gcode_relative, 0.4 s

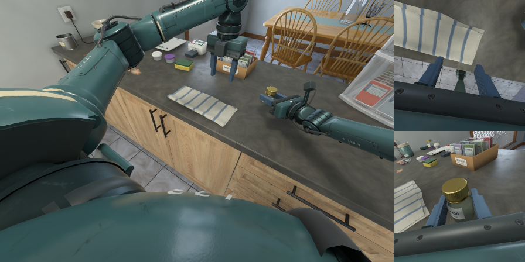R 669 106 72, 53 82 -21, 84 -55 0, 43. L 548 261 167, -1 0 -100, 2 -100 0, 60. Camera 93 45 441, 53 38 -76, 58 -81 0

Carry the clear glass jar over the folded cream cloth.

T1 G91 G1 X-59.0 Y80.4 Z9.4 A0.3 B0.3 C5.7 S19.9
T2 G91 G1 X0.0 Y-0.1 Z0.0
